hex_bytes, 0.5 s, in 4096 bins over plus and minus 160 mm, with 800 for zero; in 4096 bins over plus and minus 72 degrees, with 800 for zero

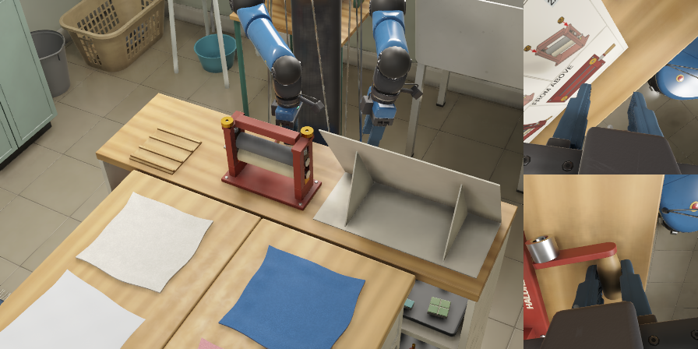R -9 1304 1525, 0 100 -1, 32 1 95, 23. L 194 1200 1392, -21 98 -2, -10 0 99, 43. Base. Camera 1342, -5 69 73, 100 7 0

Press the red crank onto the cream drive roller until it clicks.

AC38626C47CF8043B1D978008008008008008008C2800800800
